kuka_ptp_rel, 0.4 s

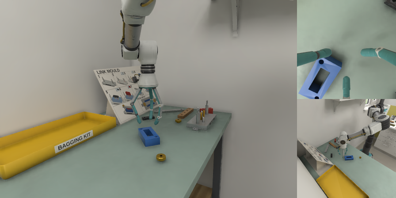R joints 96 32 113 91 -94 -63 83, 143 -702 50, 1 -2 -100, -91 41 -2, 65, tips 0 -40 199, 33 19 199, -34 19 200. Torso joints 443. Base. Camera 626 -147 309, -64 -73 -22, -75 66 -4

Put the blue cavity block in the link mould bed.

PTP_REL {A1 2.34, A2 -4.11, A3 -0.55, A4 7.33, A5 5.15, A6 3.29, A7 -4.74}
GRIP(105.4)
SET_thumb({thumb_x 0.0, thumb_y -13.7, thumb_z 0.0})
SET_index({index_x 12.0, index_y 7.5, index_z 0.0})
SET_middle({middle_x -11.9, middle_y 6.4, middle_z 0.0})
